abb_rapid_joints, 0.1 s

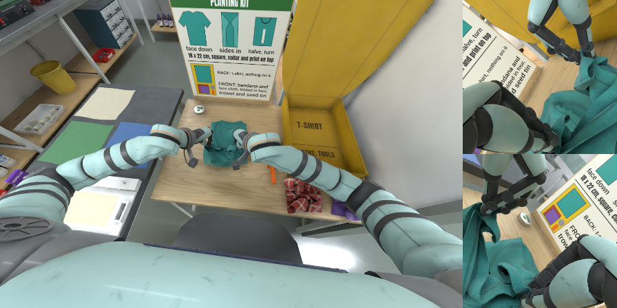R joints 42 24 -55 117 40 -92 75, 420 26 930, 16 8 -98, 85 49 18, 0, tips 12 31 106, 14 44 106, 3 44 106. L joints 28 53 -43 129 47 -71 59, 416 132 929, 16 -9 -98, -84 51 -19, 0, tips 9 -36 105, 18 -34 102, 2 -45 107. Torso joints 303. Base. Head 7 55. Camera 98 9 1416, 51 7 -86, 12 -99 -1
T_ROB_R: MoveAbsJ [41.6,24.3,-55.1,116.5,40.0,-92.4,74.8], vmax, fine, tool0;
T_ROB_R: g_MoveTo 0.1;
T_ROB_R: Set_thumb [11.6,30.9,106.3];
T_ROB_R: Set_index [13.9,43.7,105.7];
T_ROB_R: Set_middle [3.3,43.6,106.1];
T_ROB_L: MoveAbsJ [28.5,52.8,-43.1,129.1,46.7,-71.3,59.1], vmax, fine, tool0;
T_ROB_L: g_MoveTo 0.0;
T_ROB_L: Set_thumb [9.2,-35.9,105.2];
T_ROB_L: Set_index [17.9,-34.0,102.4];
T_ROB_L: Set_middle [2.4,-44.9,107.2];
Set_torso [302.6];
Set_base [0.0,0.0,0.0];
Set_head [6.7,55.4];

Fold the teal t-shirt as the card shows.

T_ROB_R: MoveAbsJ [43.7,24.1,-53.9,112.0,38.9,-88.0,72.6], vmax, fine, tool0;
T_ROB_R: g_MoveTo 0.0;
T_ROB_R: Set_thumb [14.0,53.6,98.4];
T_ROB_R: Set_index [16.1,31.2,101.1];
T_ROB_R: Set_middle [4.0,37.3,102.9];
T_ROB_L: MoveAbsJ [30.8,51.8,-42.6,124.3,46.9,-68.2,56.7], vmax, fine, tool0;
T_ROB_L: g_MoveTo 0.5;
T_ROB_L: Set_thumb [14.4,-55.9,97.8];
T_ROB_L: Set_index [16.4,-29.5,99.8];
T_ROB_L: Set_middle [3.9,-36.0,102.8];
